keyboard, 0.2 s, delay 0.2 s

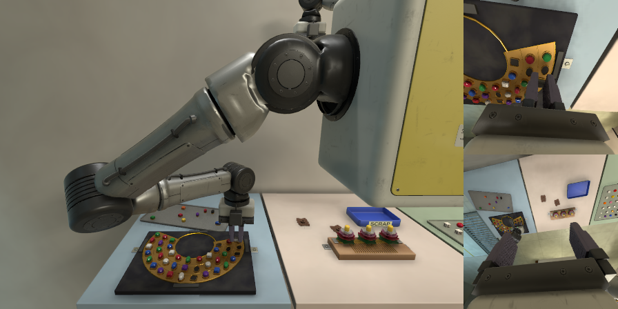R 254 -113 871, 0 100 0, 100 0 2, 94. L 16 394 605, 0 100 0, 100 0 -8, 13. Camera 456, 0 25 97, 100 -1 0

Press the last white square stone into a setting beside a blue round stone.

L> d1 f8 s2 x13
